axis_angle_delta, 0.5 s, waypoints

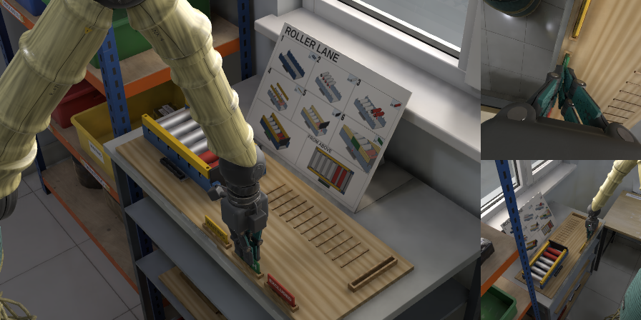R 422 -548 58, 0 0 -100, 96 -28 0, 3. Camera -384 -1183 1128, 61 48 -63, 59 -81 -5

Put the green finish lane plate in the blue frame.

position: 0.4 1.0 3.7; gripper: 0.0
